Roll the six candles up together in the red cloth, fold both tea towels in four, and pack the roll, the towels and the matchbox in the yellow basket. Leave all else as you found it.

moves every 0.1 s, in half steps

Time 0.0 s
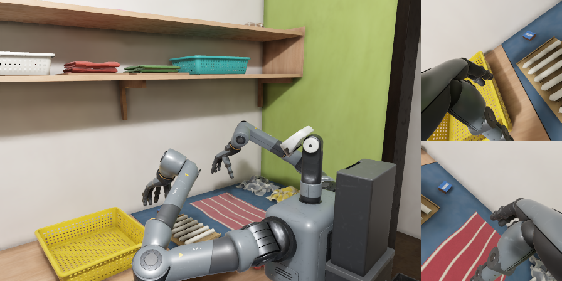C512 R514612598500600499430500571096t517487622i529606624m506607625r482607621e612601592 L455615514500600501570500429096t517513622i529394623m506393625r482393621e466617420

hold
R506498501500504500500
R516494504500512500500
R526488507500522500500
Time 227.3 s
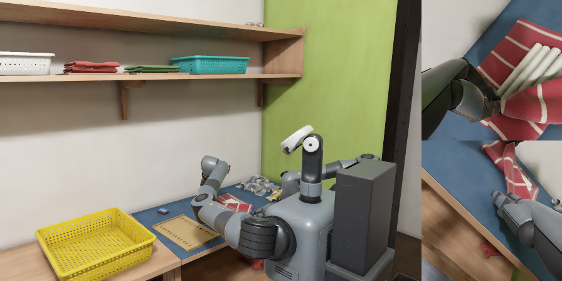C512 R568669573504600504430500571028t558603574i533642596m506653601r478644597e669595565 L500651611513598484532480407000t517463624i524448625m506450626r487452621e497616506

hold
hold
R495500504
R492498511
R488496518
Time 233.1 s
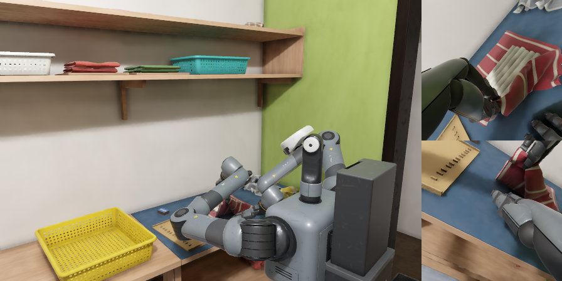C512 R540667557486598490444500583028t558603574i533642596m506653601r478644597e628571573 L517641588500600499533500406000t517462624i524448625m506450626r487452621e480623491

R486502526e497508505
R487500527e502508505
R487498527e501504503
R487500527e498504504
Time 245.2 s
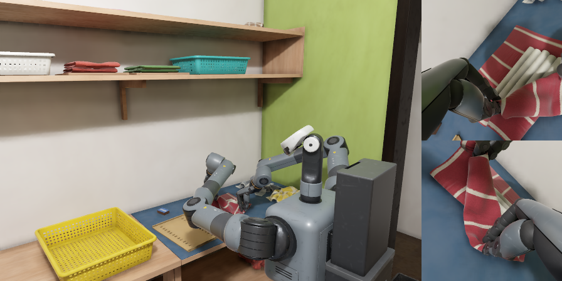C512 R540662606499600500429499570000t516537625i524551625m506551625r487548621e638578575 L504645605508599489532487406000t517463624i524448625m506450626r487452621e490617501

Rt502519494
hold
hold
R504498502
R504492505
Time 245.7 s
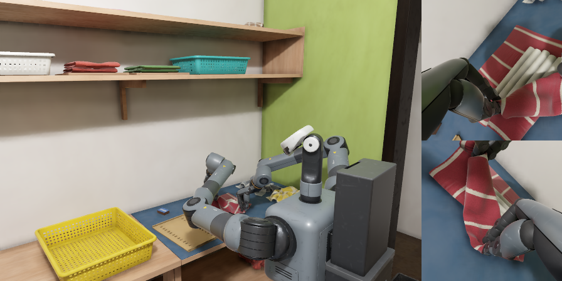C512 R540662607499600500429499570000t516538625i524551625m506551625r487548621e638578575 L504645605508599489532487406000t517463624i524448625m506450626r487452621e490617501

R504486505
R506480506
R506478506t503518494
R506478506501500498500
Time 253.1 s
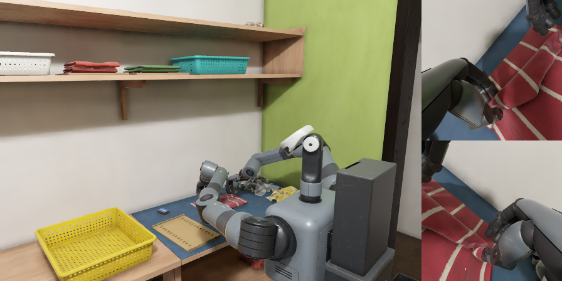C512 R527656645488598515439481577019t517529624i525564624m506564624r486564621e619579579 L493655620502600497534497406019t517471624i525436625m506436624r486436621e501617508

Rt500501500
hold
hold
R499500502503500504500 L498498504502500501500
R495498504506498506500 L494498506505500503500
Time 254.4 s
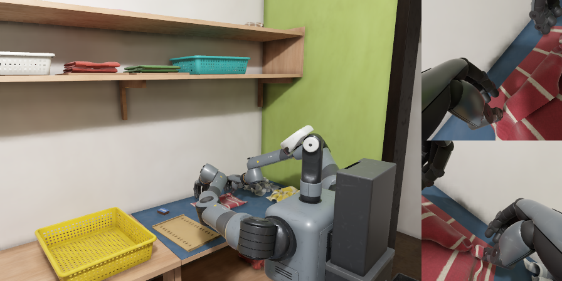C512 R523655650470589533442455568018t517530624i525564624m506564624r486564621e619581580 L488655626491599511533513406018t517471624i525436625m506436624r486436621e501619508

R491494513516498513500e490502501 L492490510509500505500
R492488510514498512500e494500499 L494484506506500506500
R492482507510500510500e498500499 L495480504504500505500
R493478508506500506500 L498480504504500502500
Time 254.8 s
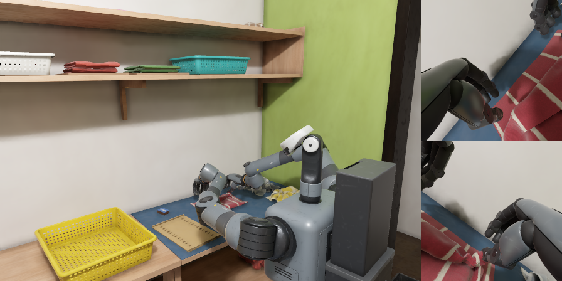C512 R521652653461582542447443562018t517530624i525564624m506564624r486564621e618581580 L486651629487598517532520407018t517471624i525436625m506436624r486436621e500619508

R494474506 L499480502504500502500
R498472504502500501500 L499480502
R499472502 L500478500502500501500
R500476500 L502478501
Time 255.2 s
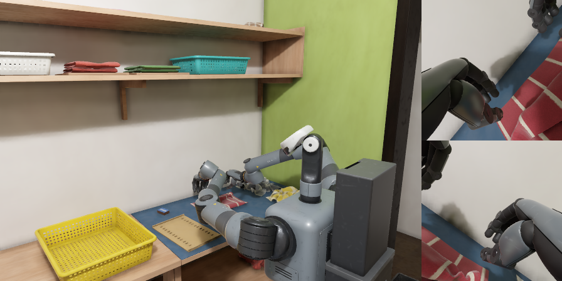C512 R520647654460581543447441561018t517530624i525564624m506564624r486564621e618579579 L485647629486597518532522408018t517471624i525436625m506436624r486436621e500617508

R497478501 L499482502502500501500
R499484502 L498488499
hold
L500498500
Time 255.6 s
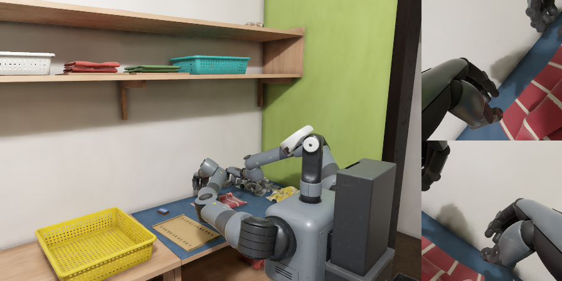C512 R520643654460581543447441561018t517530624i525564624m506564624r486564621e618577578 L485644629486597519532523408018t517471624i525436625m506436624r486436621e500616508

hold
hold
R510490490496502495500e512490495 L496492486499500497500
R523478479493504492500e522474485 L490482469498500495500
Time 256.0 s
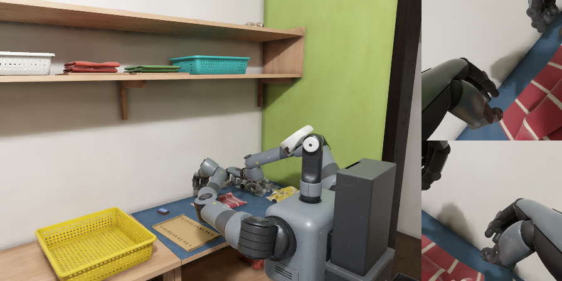C512 R521643654461582542447443562018t517530624i525564624m506564624r486564621e619576577 L485644629486597519532522408018t517471624i525436625m506436624r486436621e498616507

R535468465489504487500e529458472 L482474449498502492500e442498461
R544462453485504485500e539454467 L483468436495504488500
R548466446484504487500e557468472 L480472428494504490500
R551476441484504487500e575496484 L484478425494506494500
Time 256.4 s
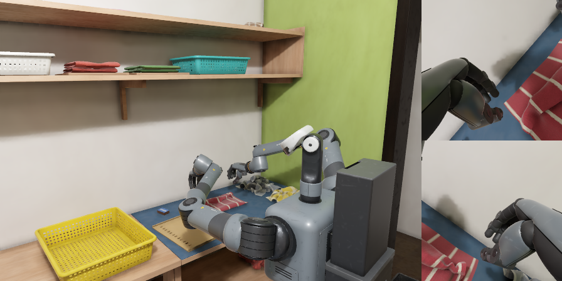C512 R529636646469588537444452568018t517530624i525564624m506564624r486564621e628568571 L482638618493598517532519407018t517471624i525436625m506436624r486436621e485617497

R550486438484502487500e581514490 L487486424493508496500
R550490438486502488500 L485492423493510496500
R549490436486502488500 L485492423493512496500
R549490436486502488500 L486492422492512498500
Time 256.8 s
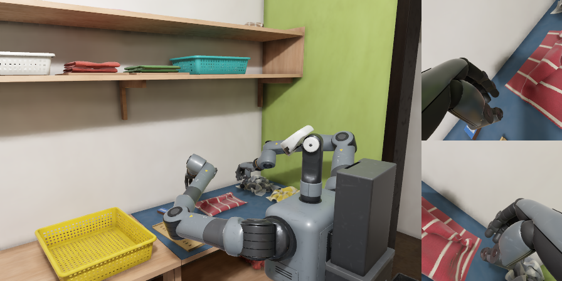C512 R541633630479594527442466574018t517530624i525564624m506564624r486564621e646573569 L478635599496599513525514404018t517471624i525436625m506436624r486436621e474619484

R549490436485502490500 L486492422494512499500
R547490439487502491500 L486494426494510499500
R539494450489502492500 L490494440495508497500
R528496465490502492500 L492496457495506497500
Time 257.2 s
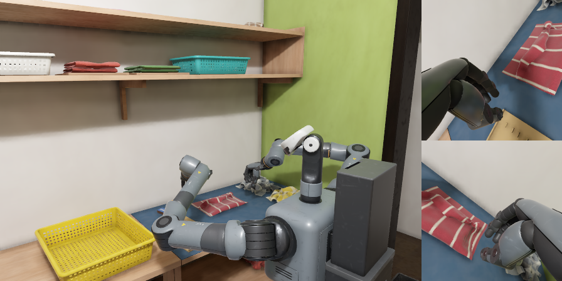C512 R551631617485597518441476577018t517530624i525564624m506564624r486564621e660587570 L476633583498599510518511402018t517471624i525436625m506436624r486436621e468621471

R517498482 L494498478
R505498496499500497500 L497500494
R500500500
hold
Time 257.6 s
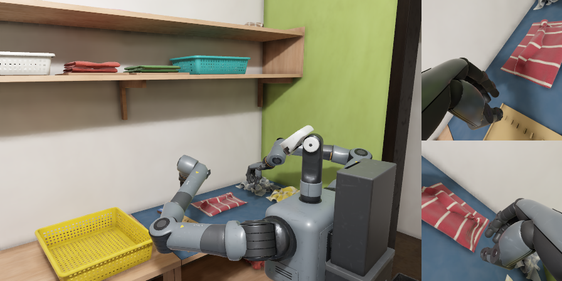C512 R553630614487598516440479578018t517530624i525564624m506564624r486564621e661590570 L475633580499600509517509402018t517471624i525436625m506436624r486436621e467621469

hold
hold
R501500503
R502500505
R502500505498502499500e498502504
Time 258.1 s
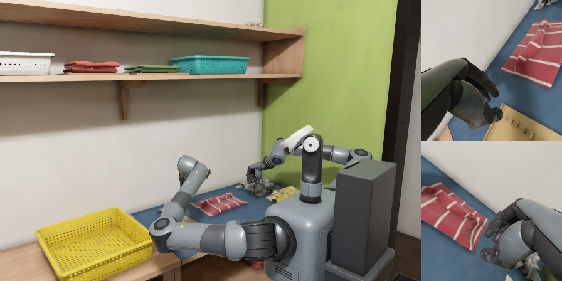C512 R553631615487598516441479578018t517530624i525564624m506564624r486564621e661591570 L475633580499600509517509402018t517471624i525436625m506436624r486436621e467621469

R502500505e500506504
R501500507497502501500e497506505
R501502510e498504504
R501500510498502499500e497504505
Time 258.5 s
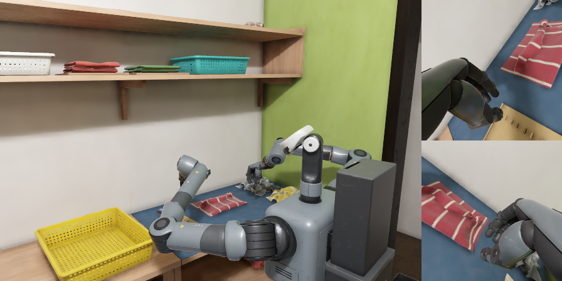C512 R553631617487598515442481579018t517530624i525564624m506564624r486564621e661592571 L475633580499600509517509402018t517471624i525436625m506436624r486436621e467621469

R500502509498502499500e496504507
R498502508496500500500e493504508
R498502508e492504507
R495500509496500498500e491502509
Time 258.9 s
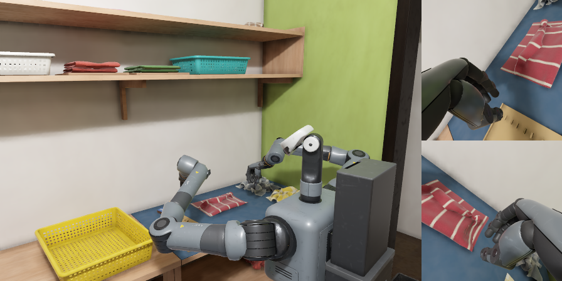C512 R553631618488599512442483580018t517530624i525564624m506564624r486564621e660593572 L475633580499600509517509402018t517471624i525436625m506436624r486436621e467621469

R493500508e490502510
R492500507496500498500e492502510
R494502506e489498508
R493498505496500498500e489496508
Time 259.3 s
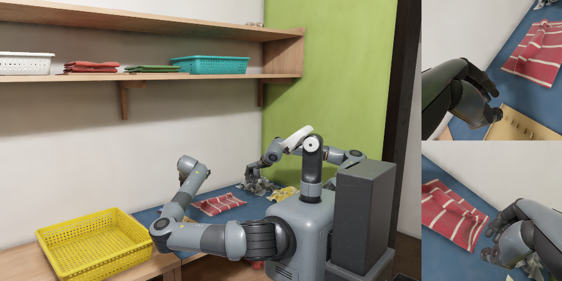C512 R551632620490599510442486580018t517530624i525564624m506564624r486564621e657593575 L475633580499600509517509402018t517471624i525436625m506436624r486436621e467621469

R492498502e489496508
R490498501497498496500e491498509
R493500501e490494506
R493498501499498497500e491492504
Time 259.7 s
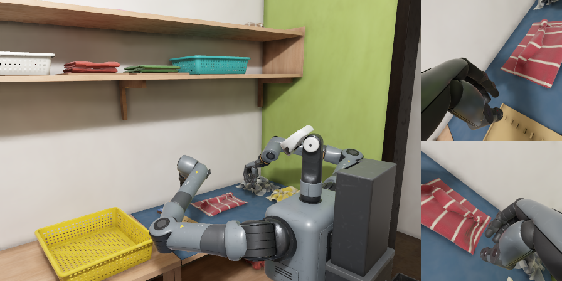C512 R550631620492599508441489580018t517530624i525564624m506564624r486564621e655592576 L475633580499600509517509402018t517471624i525436625m506436624r486436621e467621469

R495496502499500497500e491492504
R496496500499500497500e491494504
R497498501e495494502
R497498501499498497500e494496503
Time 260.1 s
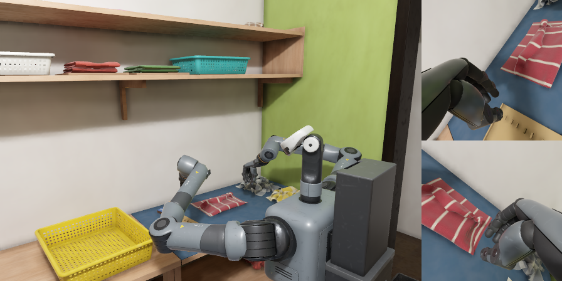C512 R548631620494600507440490579018t517530624i525564624m506564624r486564621e653590577 L475633580499600509517509402018t517471624i525436625m506436624r486436621e467621469

Re495494502
hold
hold
hold
hold
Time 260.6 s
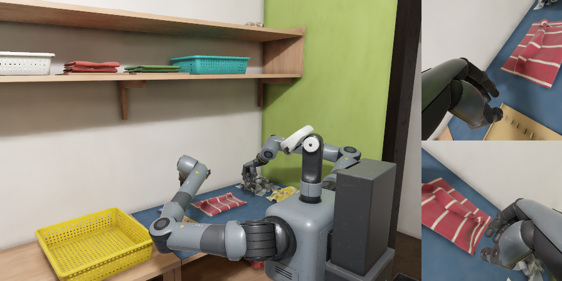C512 R548631621495600507439491579018t517530624i525564624m506564624r486564621e653590577 L475633580499600509517509402018t517471624i525436625m506436624r486436621e467621469

Rt512505500i501511502m500504502
Rt536521493i503536499m500524505r499511502
Rt548538479i506562485m500555499r497536502
Rt537551464i506560475m500567486r494562489
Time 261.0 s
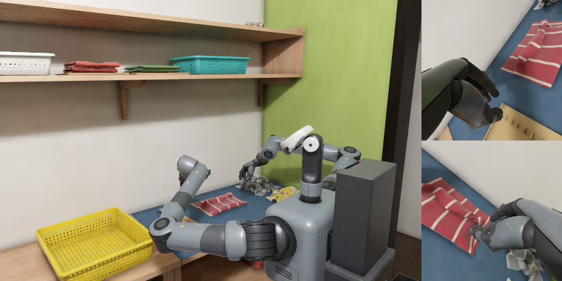C512 R548631621495600507439491579037t562556611i530614619m506605629r484590625e653590577 L475633580499600509517509402018t517471624i525436625m506436624r486436621e467621469

Rt505554458i504537477m500556477r494558480
Rt491536471i502517485m500530482r496537480
Rt488517487i501508492m500512491r498516488
Rt495505497m500508492r499508492
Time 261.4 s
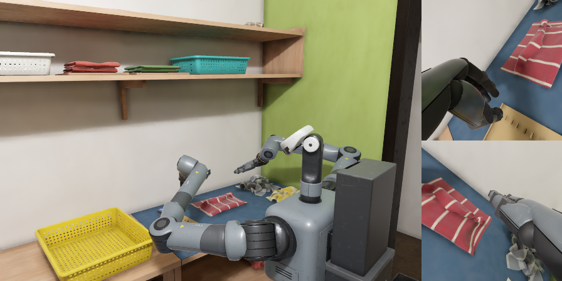C512 R548631621495600507439491579027t562600576i533641598m506647608r479639604e653590577 L475633580499600509517509402018t517471624i525436625m506436624r486436621e467621469

R498500499t496503498r499505494
R495508493502500501500i500500499r500504495
R491520484i500501499
R485534473504500502500i500500499
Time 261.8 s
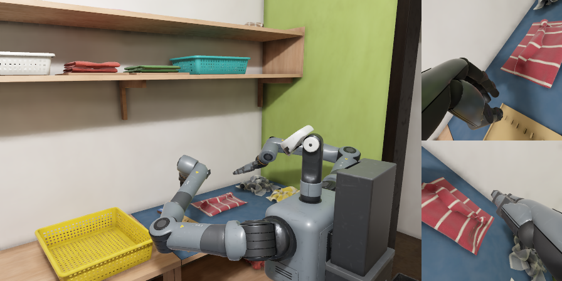C512 R547634618494600508439490579028t558603574i533644596m506652602r478644597e653590577 L475633580499600509517509402018t517471624i525436625m506436624r486436621e467621469

R481542464506500506500
R478546461508500507500
R477548462506500506500
R477548462506500506500
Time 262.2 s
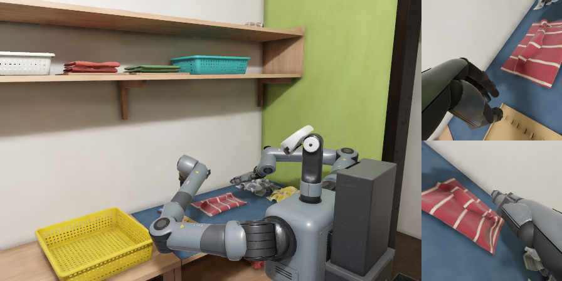C512 R542644610490599513440483578028t558603574i533643596m506652602r478644597e651592579 L475633580499600509517509402018t517471624i525436625m506436624r486436621e467621469

R477548462507500504500
R480548462507500504500
R480548462506500506500
R478548465506500506500
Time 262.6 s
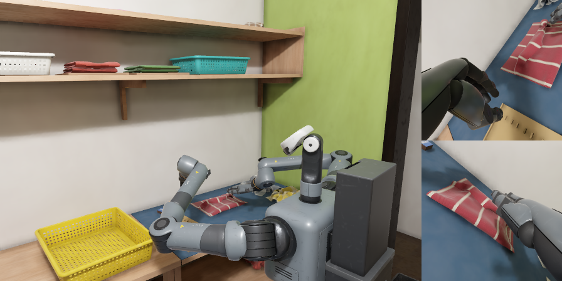C512 R537655602486597518441477577028t558603574i533643596m506652602r478644597e647595582 L475633580499600509517509402018t517471624i525436625m506436624r486436621e467621469

R478550470506500506500
R477554480507500504500
R478556490507500504500
R482548499506500506500
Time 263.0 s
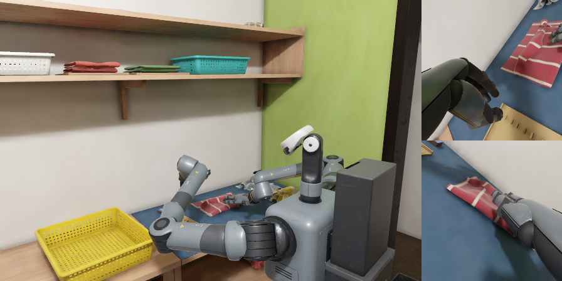C512 R532666599483596523442472576028t558603574i533643596m506652602r478644597e640602587 L475633580499600509517509402018t517471624i525436625m506436624r486436621e467621469

R488536505504500505500
R495518504504500502500
R497506501
hold
